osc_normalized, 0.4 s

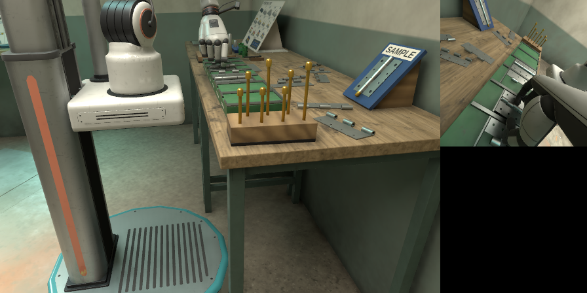R 365 339 863, 6 12 -99, -4 -99 -12, 20, tips 25 38 155, 24 94 156, 9 64 89, -14 61 79, -31 59 72. Base. Camera 165 -906 1118, 13 89 -43, 99 -16 -2

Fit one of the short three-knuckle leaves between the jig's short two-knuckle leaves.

[0.000, 0.000, 0.000, 0.000, 0.000, 0.000, 0.66, -0.012, -0.078, 0.027, -0.008, 0.064, 0.017, 0.000, 0.000, 0.000, 0.000, 0.000, 0.000, 0.000, 0.000, 0.000, 0.000, 0.000, 0.000]
